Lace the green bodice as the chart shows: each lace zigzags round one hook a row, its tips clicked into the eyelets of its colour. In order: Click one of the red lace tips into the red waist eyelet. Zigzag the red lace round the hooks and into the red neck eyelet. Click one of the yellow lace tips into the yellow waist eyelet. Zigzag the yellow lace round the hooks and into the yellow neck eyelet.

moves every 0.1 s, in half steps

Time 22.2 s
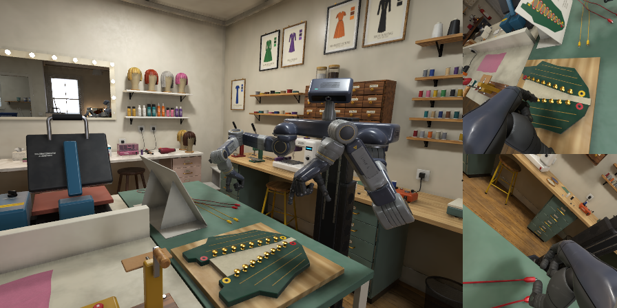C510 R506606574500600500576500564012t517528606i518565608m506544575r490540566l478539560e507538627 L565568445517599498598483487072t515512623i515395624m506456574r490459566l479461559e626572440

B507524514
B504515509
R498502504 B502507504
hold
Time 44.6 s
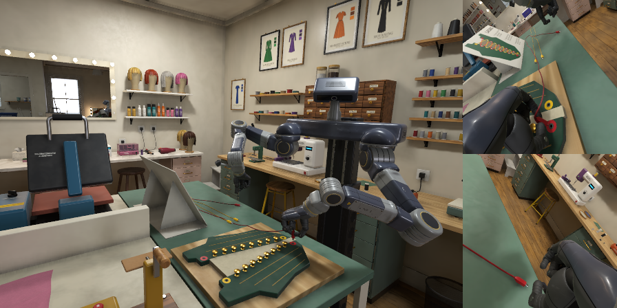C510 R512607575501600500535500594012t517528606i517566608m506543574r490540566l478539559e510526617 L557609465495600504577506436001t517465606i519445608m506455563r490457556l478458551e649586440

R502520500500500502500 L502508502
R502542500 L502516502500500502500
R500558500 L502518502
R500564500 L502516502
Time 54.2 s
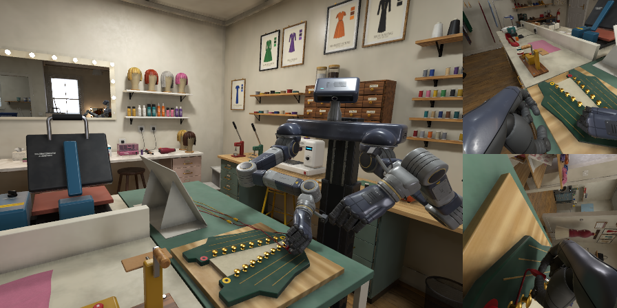C510 R548612445433573488518501402000t517537606i519556608m507545563r489543557l478542551e519569530 L573571410478587545590500543010t517471606i518435608m506457574r490460566l478461559e664567433

R480496500
R460494498498500500500
R454490506
R456486520
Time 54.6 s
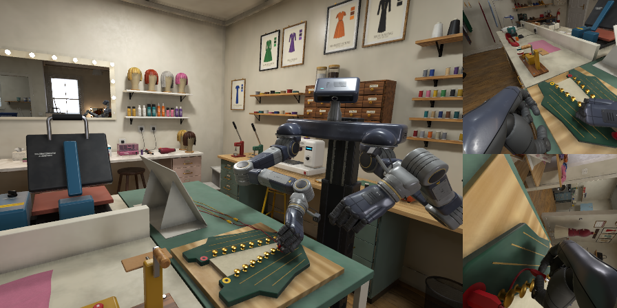C510 R539610445433573488518500402000t517537606i519556608m507545563r489543557l478542551e516568533 L573571410478587545590500543010t517471606i518435608m506457574r490460566l478461559e664567433

R459484538e468492541
R463484554e463492554
R458488568e462496566
R453492575e463498578
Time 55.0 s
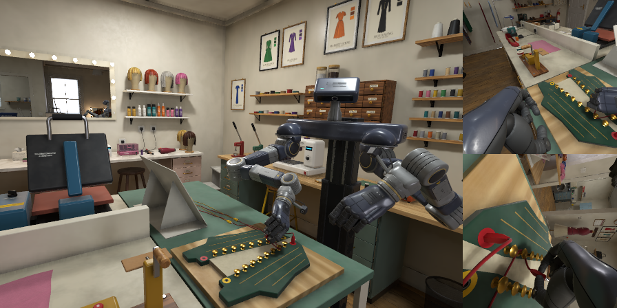C510 R530608457433573487518500402000t517537606i519556608m507545563r489543557l478542551e508567545 L573571410478587545590500543010t517471606i518435608m506457574r490460566l478461559e664567433

R449488579e464496588
R445482581e468490593
R443472581e471480599
R443460583e477470604
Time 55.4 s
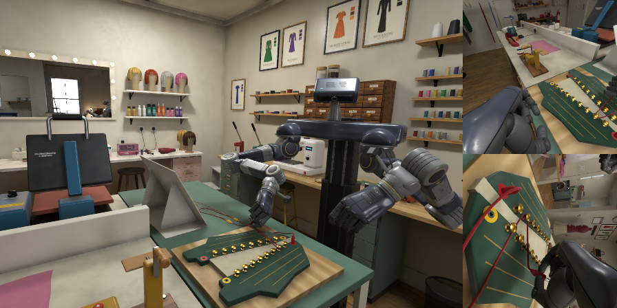C510 R518603475433573487518500402000t517537606i519556608m507545563r489543557l478542551e500565566 L573571410478587545590500543010t517471606i518435608m506457574r490460566l478461559e664567433

R444456585e486464610
R443454583500504500500e496464607
R449456579503510506500e501464582
R453460575505516512500e504466562
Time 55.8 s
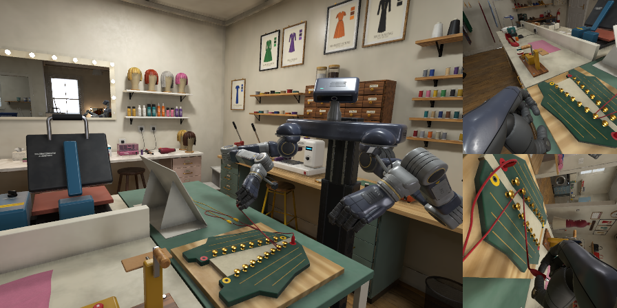C510 R506593493430571491514501401000t517537606i519556608m507545563r489543557l478542551e499557589 L573571410478587545590500543010t517471606i518435608m506457574r490460566l478461559e664567433

R451458577505518514500e508464564
R449456581505516512500e517464573
R447456583505514510500e525462580
R447454583503514510500e534466581
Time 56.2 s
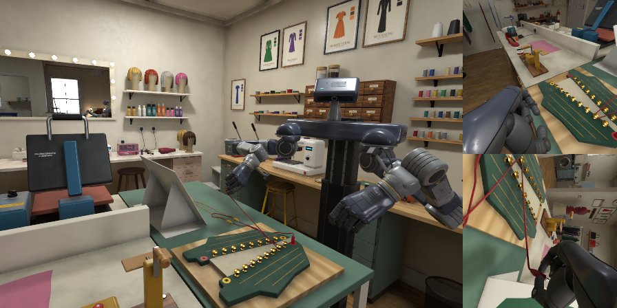C510 R494583511424565502502505400000t517537606i519556608m507545563r489543557l478542551e503549606 L573571410478587545590500543010t517471606i518435608m506457574r490460566l478461559e664567433

R447454583503514512500e540466585
R447456581503514512500t503521487i505479483r500501499e545466580
R447456581503514512500
R447454583503514512500
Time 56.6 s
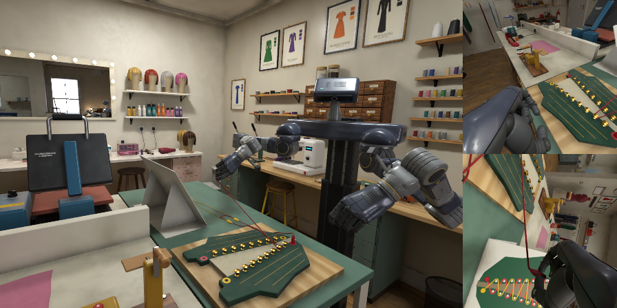C510 R482573529419558511491507401000t518537606i519556608m507545563r490543556l478542551e513542624 L573571410478587545590500543010t517471606i518435608m506457574r490460566l478461559e664567433

R447454583505514510500
R447456583505514510500e561472557
R447456581503514512500e561478549
R447456581503514512500e558484541
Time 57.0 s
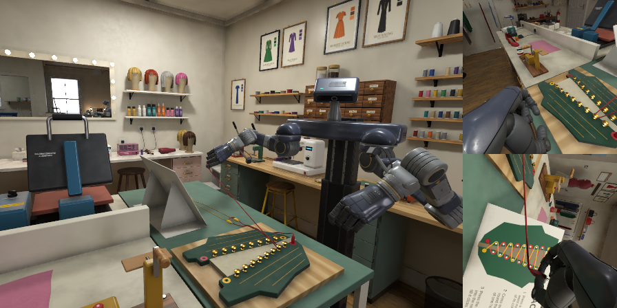C510 R470563547416551521480508402000t518537606i519556608m507545563r490543556l478542551e527537637 L573571410478587545590500543010t517471606i518435608m506457574r490460566l478461559e664567433

R447454583503514512500e555486533
R445454583503514512500e551486528
R447456583503514512500
R447456583503514512500e534508517
